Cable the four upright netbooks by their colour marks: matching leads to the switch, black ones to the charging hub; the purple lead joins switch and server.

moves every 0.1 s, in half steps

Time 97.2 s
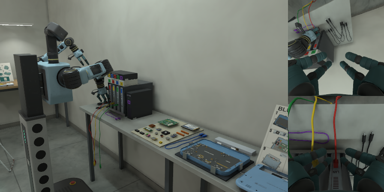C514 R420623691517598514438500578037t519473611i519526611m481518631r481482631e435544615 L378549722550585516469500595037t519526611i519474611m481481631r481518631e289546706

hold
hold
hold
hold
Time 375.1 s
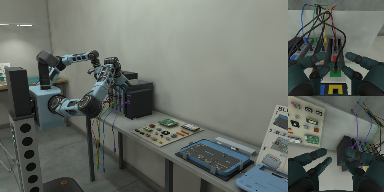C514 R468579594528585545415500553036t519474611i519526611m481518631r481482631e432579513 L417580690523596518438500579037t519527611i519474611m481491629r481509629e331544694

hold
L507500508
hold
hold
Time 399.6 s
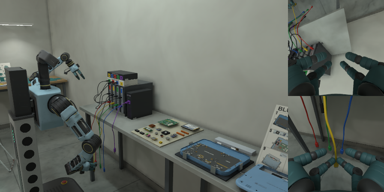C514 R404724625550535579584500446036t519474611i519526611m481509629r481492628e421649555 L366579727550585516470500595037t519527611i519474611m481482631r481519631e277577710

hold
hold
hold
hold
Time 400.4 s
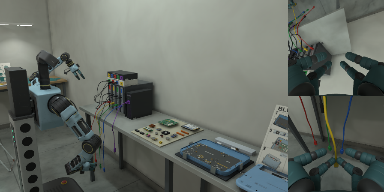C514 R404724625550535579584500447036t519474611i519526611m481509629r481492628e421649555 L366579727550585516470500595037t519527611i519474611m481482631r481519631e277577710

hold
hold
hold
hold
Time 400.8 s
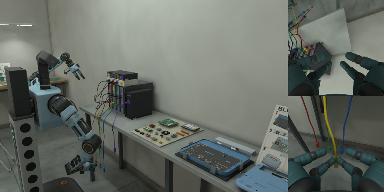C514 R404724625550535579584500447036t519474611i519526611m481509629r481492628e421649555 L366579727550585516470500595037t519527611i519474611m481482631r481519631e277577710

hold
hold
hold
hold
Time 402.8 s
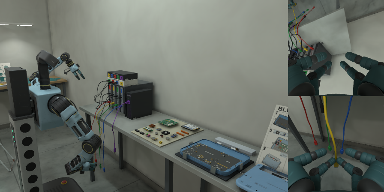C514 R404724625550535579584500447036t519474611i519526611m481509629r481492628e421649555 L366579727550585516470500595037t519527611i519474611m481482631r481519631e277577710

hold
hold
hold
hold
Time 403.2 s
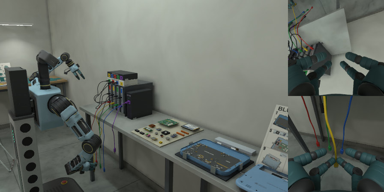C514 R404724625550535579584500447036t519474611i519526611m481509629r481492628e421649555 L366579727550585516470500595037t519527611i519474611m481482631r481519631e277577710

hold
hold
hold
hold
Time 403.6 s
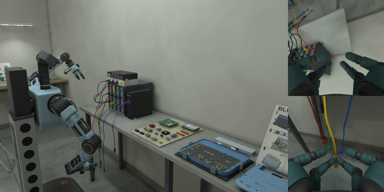C514 R404724625550535579584500447036t519474611i519526611m481509629r481492628e421649555 L366579727550585516470500595037t519527611i519474611m481482631r481519631e277577710

hold
hold
hold
hold
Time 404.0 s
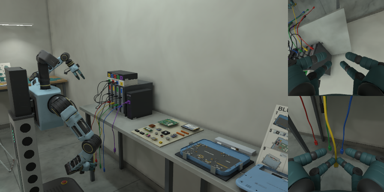C514 R404724625550535579584500447036t519474611i519526611m481509629r481492628e421649555 L366579727550585516470500595037t519527611i519474611m481482631r481519631e277577710

hold
hold
hold
hold
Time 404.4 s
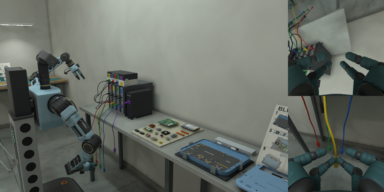C514 R404724625550535579584500447036t519474611i519526611m481509629r481492628e421649555 L366579727550585516470500595037t519527611i519474611m481482631r481519631e277577710

hold
hold
hold
hold
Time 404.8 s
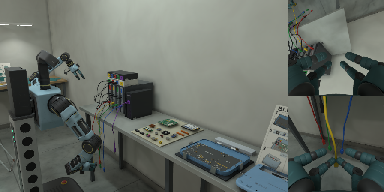C514 R404724625550535579584500447036t519474611i519526611m481508629r481492628e421649555 L366579727550585516470500595037t519527611i519474611m481482631r481519631e277577710

hold
hold
hold
hold
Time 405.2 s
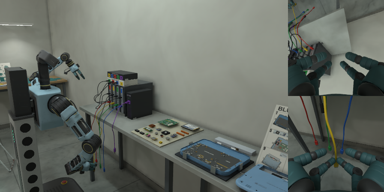C514 R404724625550535579584500446036t519474611i519526611m481508629r481492628e421649555 L366579727550585516470500595037t519527611i519474611m481482631r481519631e277577710

hold
hold
hold
hold
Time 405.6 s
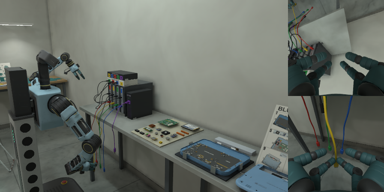C514 R404724625550535579584500447036t519474611i519526611m481509629r481492628e421649555 L366579727550585516470500595037t519527611i519474611m481482631r481519631e277577710

hold
hold
hold
hold
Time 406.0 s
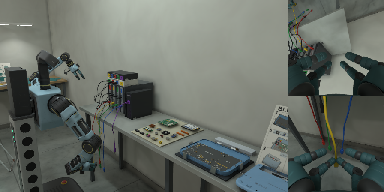C514 R404724625550535579584500447036t519474611i519526611m481509629r481492628e421649555 L366579727550585516470500595037t519527611i519474611m481482631r481519631e277577710

hold
hold
hold
hold
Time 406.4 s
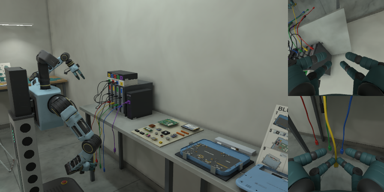C514 R404724625550535579584500447036t519474611i519526611m481509629r481492628e421649555 L366579727550585516470500595037t519527611i519474611m481482631r481519631e277577710

hold
hold
hold
hold
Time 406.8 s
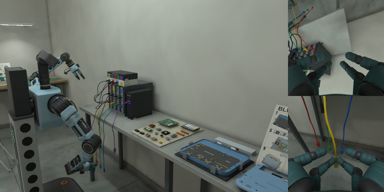C514 R404724625550535579584500447036t519474611i519526611m481509629r481492628e421649555 L366579727550585516470500595037t519527611i519474611m481482631r481519631e277577710

hold
hold
hold
hold
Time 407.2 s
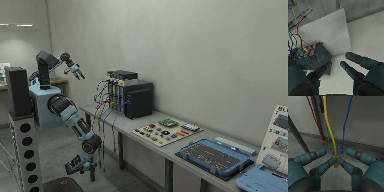C514 R404724625550535579584500447036t519474611i519526611m481509629r481492628e421649555 L366579727550585516470500595037t519527611i519474611m481482631r481519631e277577710

hold
hold
hold
L489522497503504505500
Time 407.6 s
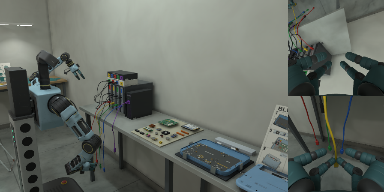C514 R404724625550535579584500446036t519474611i519526611m481509629r481492628e421649555 L366579727550585516470500595037t519527611i519474611m481482631r481519631e277577710

L475548501508510509500
L454578516511516514500
L435596532514522520500
L423612544516526523500
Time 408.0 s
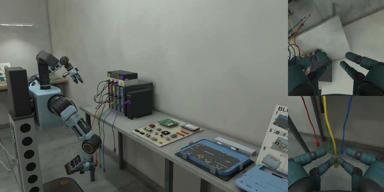C514 R404724625550535579584501447036t519474611i519526611m481509629r481492628e421649555 L359590729546587517478493597037t519527611i519474611m481482631r481519631e273586709

L419618548517528525500
L422626549518530526500
L426630547520530525500
L431634541520532525500
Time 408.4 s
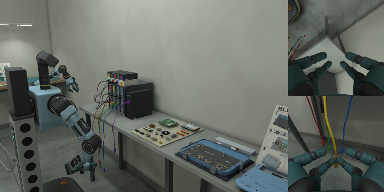C514 R404724625550535579585500447036t519474611i519526611m481509629r481492628e421649555 L346611738537591519496481598037t519527611i519474611m481482631r481519631e265600704

L437638535520534525500e463564450
L446644527520538525500e468554451
L456648520520540525500e468542451
L466652509522542524500e472532454
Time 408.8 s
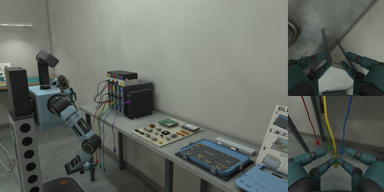C514 R404724625550535579585500447036t519474611i519526611m481509629r481492628e421649555 L337635744528593522520472594037t519527611i519474611m481482631r481519631e259610695

L474654499521544523500e471510459
L486654488522546522500e473478474
L496654477521548520500e482446497
L508652463523552519500e496428521
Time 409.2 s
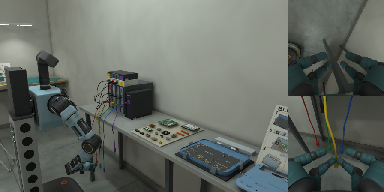C514 R404724625550535579584500447036t519474611i519526611m481509629r481492628e421649555 L333658744523594526544466583037t519527611i519474611m481482631r481519631e255608691

L519648449524554516500e521424546
L533642434524556513500e547436567
L543634420525558511500e571460579
L554624407524558509500e590486584
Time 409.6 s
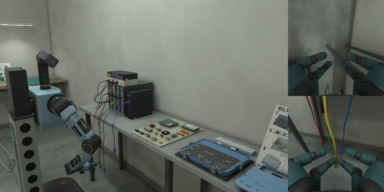C514 R404724625550535579584500446036t519474611i519526611m481509629r481492628e421649555 L337686735522592534573462557037t519527611i519474611m481482631r481519631e261597700

L561614396525560506500e605516577
L568600384525560503500e607542566
L574586374528560500500e610568551
L579568367528558497500e609582535
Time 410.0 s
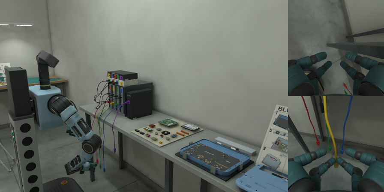C514 R404724625550535579584500446036t519474611i519526611m481509629r481492628e421649555 L346702721529588538587459527037t519527611i519474611m481482631r481519631e279602712

L582552365532558495500e615590520
L582534365535558493500
L581520363540556492500
L580502361542556491500e593598472
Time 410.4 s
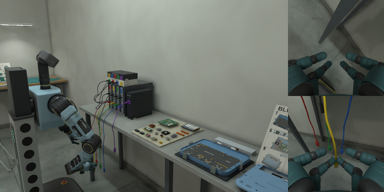C514 R404724625550535579584500446036t519474611i519526611m481509629r481492628e421649555 L362711695546578542588456484037t519527611i519474611m481482631r481519631e298617714

L577490360543554490500
L577476363547554488500
L572464368550554486500
L569454377553552487500
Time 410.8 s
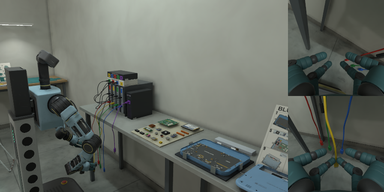C514 R404724625550535579584501446036t519474611i519526611m481509629r481492628e421649555 L375708673564563544575461446037t519527611i519474611m481482631r481519631e313632707

L562448386555550486500e574552444
L560444401557546487500e560544448
L555444416560544487500e556532453
L553452440558540488500
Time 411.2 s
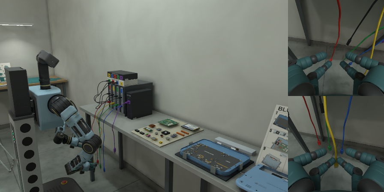C514 R404724625550535579584501447036t519474611i519526611m481509629r481492628e421649555 L386698655580543541553480418037t519527611i519474611m481482631r481519631e324640698

L552464462554534489500
L557478489537524492500
L555488507
L542494512506504499500
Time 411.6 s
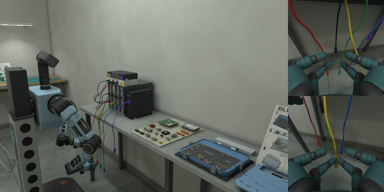C514 R404724625550535579584501446036t519474611i519526611m481509629r481492628e421649555 L396693651588529537539499408037t519527611i519474611m481482631r481519631e332640695

L521498508
hold
L501500502500500500500
hold
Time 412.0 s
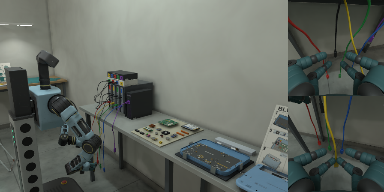C514 R404724625550535579584501447036t519474611i519526611m481509629r481492628e421649555 L399693652588529537539500408037t519527611i519474611m481482631r481519631e333639696

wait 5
L498500501
hold
hold
hold
L521500511499500498500
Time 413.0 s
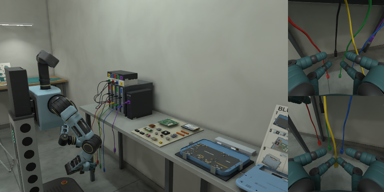C514 R404724625550535579584501447036t519474611i519526611m481509629r481492628e421649555 L399693653588529537539500408037t519527611i519474611m481482631r481519631e333639696

L541500522498500497500
L553500526
L552500525
L547498521
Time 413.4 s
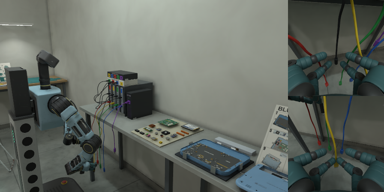C514 R404724625550535579584501446036t519474611i519526611m481509629r481492628e421649555 L406694656589528537539498408037t519527611i519474611m481482631r481519631e335638696

L541498518
L528498511
hold
hold
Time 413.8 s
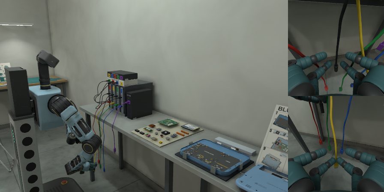C514 R404724625550535579584501446036t519474611i519526611m481509629r481492628e421649555 L412694659589528537539498408037t519527611i519474611m481482631r481519631e336636697

hold
hold
hold
hold
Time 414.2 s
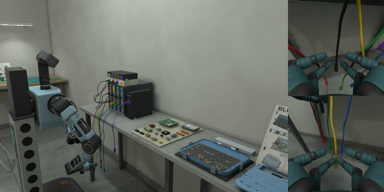C514 R404724625550535579584501447036t519474611i519526611m481509629r481492628e421649555 L412693659589528537539498408037t519527611i519474611m481482631r481519631e336636697

hold
hold
hold
hold
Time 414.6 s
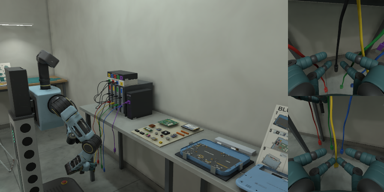C514 R404724625550535579584501447036t519474611i519526611m481509629r481492628e421649555 L412693659589528537539498408037t519527611i519474611m481482631r481519631e336636697

hold
hold
hold
Lm500510500r500490500
